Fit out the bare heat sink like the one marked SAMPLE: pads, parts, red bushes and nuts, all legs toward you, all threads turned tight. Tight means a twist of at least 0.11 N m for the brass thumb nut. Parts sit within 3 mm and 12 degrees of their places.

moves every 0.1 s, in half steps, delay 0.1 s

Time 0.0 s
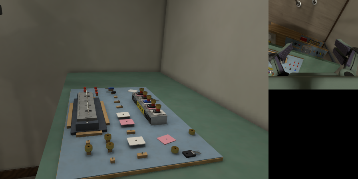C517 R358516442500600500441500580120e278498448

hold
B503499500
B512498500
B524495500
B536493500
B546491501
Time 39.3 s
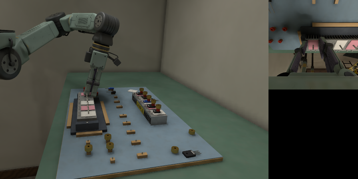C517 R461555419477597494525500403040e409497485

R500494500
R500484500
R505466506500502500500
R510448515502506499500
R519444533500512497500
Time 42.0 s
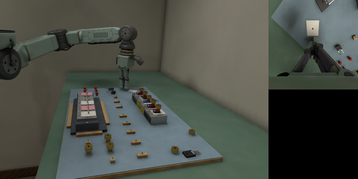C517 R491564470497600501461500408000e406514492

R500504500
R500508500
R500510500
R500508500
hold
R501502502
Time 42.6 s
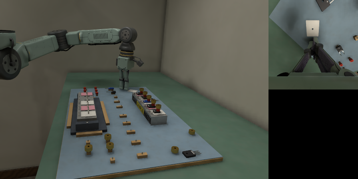C517 R491566470497600501461500408000e406515492

R504502499500498500500
R507502497500496500500
R514502491500486500500
R520502486500474500500
R523502484500468500500
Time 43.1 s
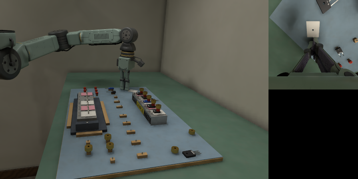C517 R493566470497600501465500406000e408515491

R527502486500468500500
R527502489500470500500
R527502489500470500500
R528502490500470500500
R531502490500470500500
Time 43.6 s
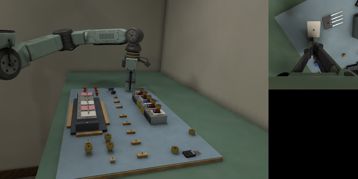C517 R499566466496600500493500400000e414514489

R529502492500470500500
R528502493500472500500
R529502494500472500500
R530502499500472500500
R528502503502480499500
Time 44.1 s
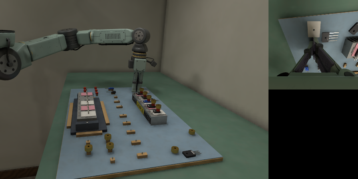C517 R507566464496600499520499402000e421513486

R523502510502490499500
R515502509
R511502507
R504500505
R500496500500500500540
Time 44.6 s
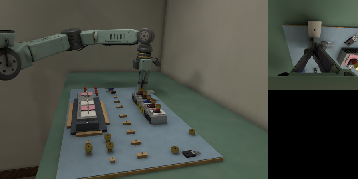C517 R512566465497600499529500404000e426513484

R497488500500500500540
R500480500501500502540
R510472502499500506539
R524470504496500508500
R543482512494500518500
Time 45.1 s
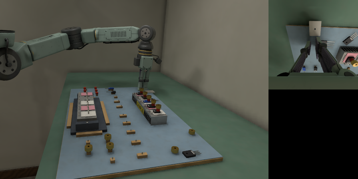C517 R513562465495600499529500404019e427511483

R561496518492500525500
R560508513493500523500
R543516509495500517500e580506430
R523514507499500508500
hold
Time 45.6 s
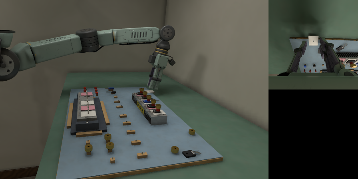C517 R525561468478597492529499404042e449512466

R501504502
R500504500
hold
hold
hold
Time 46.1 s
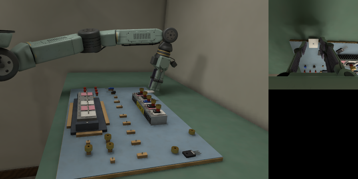C517 R526562469477597493529500404042e451512464

R502508499500502500500
R505516496
R503520497
R502516499
R500508500
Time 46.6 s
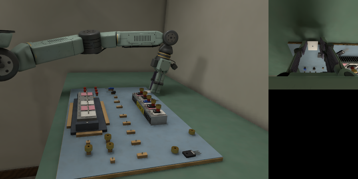C517 R527566468477597493529500404042e451514464

R500504500
R500502500500500500487
hold
hold
hold
hold
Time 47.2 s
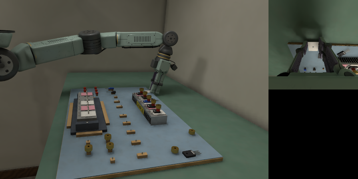C517 R527566468477597494529500404034e451514464

hold
hold
R502496499
R499486496
R490472490
R476462480
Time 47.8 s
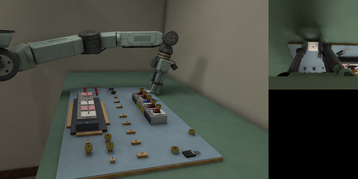C517 R527565468477597493528500404033e451514464

R460458463
R446458446
R434456435
R430456433497502503500
R430458433
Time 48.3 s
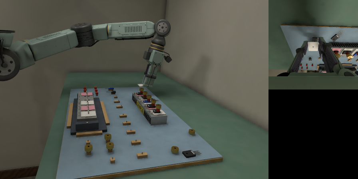C517 R515554457478597494528501404033e440506472

R430458430
R432458432
R429460431
R429468431498502501500
R432480432
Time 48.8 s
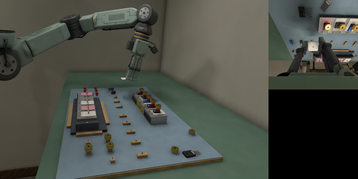C517 R496543439477597494527500404033e428497478

R430494430
R430504430
R430516430
R432526432
R436530436498502501500e499522511
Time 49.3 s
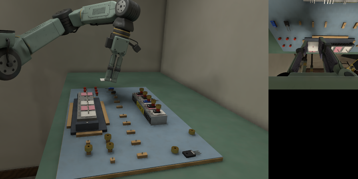C517 R477543422477597494526500404033e420493479

R442528441e510534512
R459522456e509524508
R475514472
R489508486
R497504497
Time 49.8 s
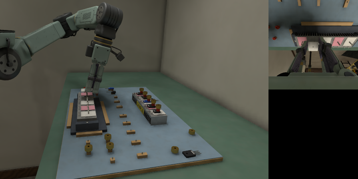C517 R464549409477597494526500403033e420497481

hold
R500502500
hold
hold
hold
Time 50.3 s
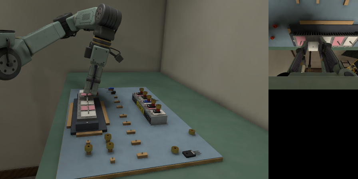C517 R464550408477597494526500403033e420497481

R503502500
R506506501
R506508501
R503510500
R502510499
R500512500
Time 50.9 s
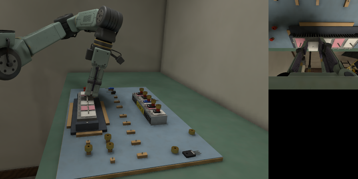C517 R465552408477597494526500403033e421498481

R500512500
R500512500
R500510500
R500506500
R500504500
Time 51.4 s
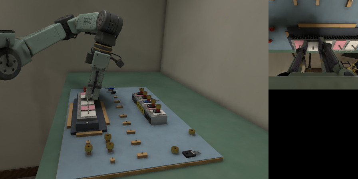C517 R465555408477597494526500403033e421499482

hold
hold
R500500500500500500510
R500500500500500500506
hold
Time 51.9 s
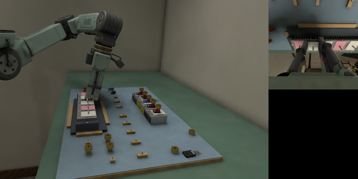C517 R465555408477597494526500403036e421499482

hold
hold
R500492500
R500480500
R503466510502500499500
R509454524502500496489
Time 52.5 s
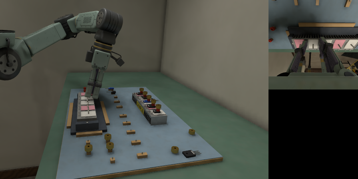C517 R465552408477597494526500403040e421498482

R515462544502500493500
R521482568502500490500
R528500585503500487500
R532506593504500486500
R532518593504500486500
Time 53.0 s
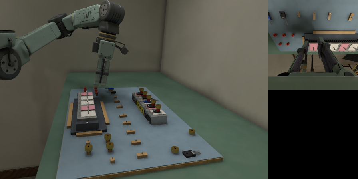C517 R470546425485599495526499403029e412498485

R532536593504500486500
R530550591506500485500
R530554584506500485500
R523546566504500489500
R515532544502500493500
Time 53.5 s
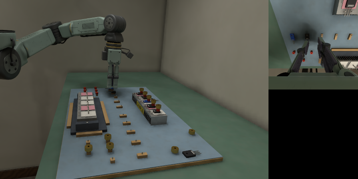C517 R479557448497600499526499403029e402506491

R509520524503500495500e494518505
R503510507
hold
R500500500500500500500
R500500500
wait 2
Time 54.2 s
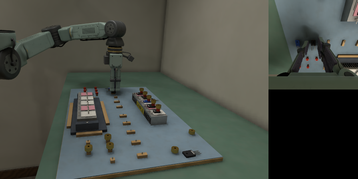C517 R480560453500600500526500403029e400511492

hold
R499506498
R499510498
R500514500
R500514500
R500510500
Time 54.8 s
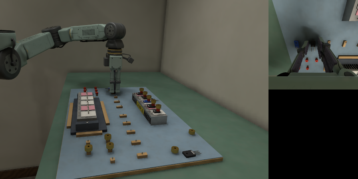C517 R480563452500600500526500403029e400511492

hold
hold
R500500500500500500482
hold
hold
hold
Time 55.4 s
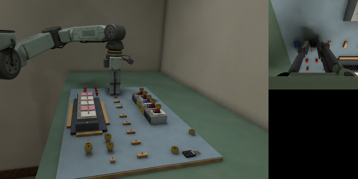C517 R480564452500600500526500403023e400512493

hold
hold
hold
R500494500
R499486496
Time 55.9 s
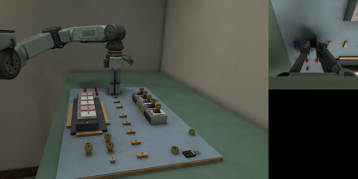C517 R480564452500600500526500403016e400512493

R499474483
R496468467
R493464441
R490464421
R487464408
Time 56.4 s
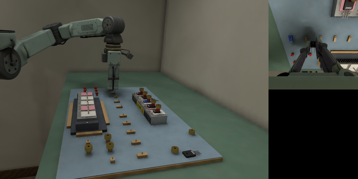C517 R479556443500600500526500403016e402508491

R487462402
R487464402
R487466402
R487468402
R488472399e568486466
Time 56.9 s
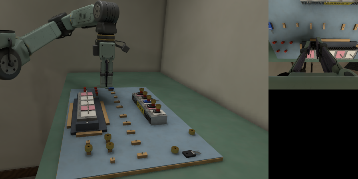C517 R475546417500600500526500403016e413497484

R488484399e577506468
R487498402e574498461
R487508402e577504455
R487514402e581512450
R488520406e572504446
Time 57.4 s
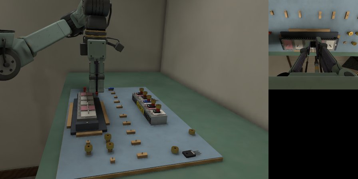C517 R471544391500600500526500403016e432495474

R490520418e565510450
R491514438e557524459
R495510463e537522475
R498506481
R499506496
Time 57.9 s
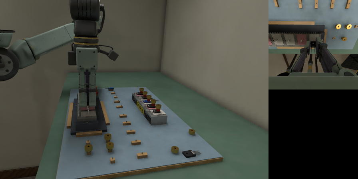C517 R469548374500600500526500403016e448499462

hold
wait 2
R500500500
R502504499
R502508499500502500500
R500510500
